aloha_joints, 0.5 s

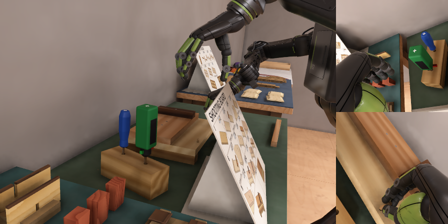R joints 74 52 -104 130 19 -61 79, 416 -115 86, 13 5 -99, 92 36 14, 0, tips 15 39 124, 24 54 126, 7 55 125, -10 40 63, -21 39 57. L joints 96 83 -73 117 74 -83 44, 440 395 321, 1 0 -100, -98 -20 -1, 73, tips 15 -3 124, 21 -91 126, 4 -90 125, -13 -91 122, -27 -93 108. Torso joints 444. Base. Camera 399 1058 408, 17 -95 -26, -98 -19 7
[1.669, 1.447, -1.274, 2.034, 1.299, -1.453, 0.772, 0.76, 0.015, -0.003, 0.124, 0.021, -0.091, 0.126, 0.004, -0.090, 0.125, -0.013, -0.091, 0.122, -0.027, -0.093, 0.108, 1.287, 0.901, -1.808, 2.268, 0.332, -1.061, 1.377, 0.00, 0.015, 0.039, 0.124, 0.024, 0.054, 0.126, 0.007, 0.055, 0.125, -0.010, 0.040, 0.063, -0.021, 0.039, 0.057, 0.444, 0.000, 0.000, 0.000]

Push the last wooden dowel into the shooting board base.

[1.669, 1.446, -1.274, 2.033, 1.298, -1.452, 0.772, 0.76, 0.015, -0.003, 0.124, 0.021, -0.091, 0.126, 0.004, -0.090, 0.125, -0.013, -0.091, 0.122, -0.027, -0.093, 0.108, 1.271, 0.897, -1.810, 2.249, 0.315, -1.046, 1.378, 0.00, 0.015, 0.041, 0.124, 0.023, 0.053, 0.125, 0.007, 0.054, 0.125, -0.010, 0.040, 0.064, -0.021, 0.039, 0.058, 0.444, 0.000, 0.000, 0.000]
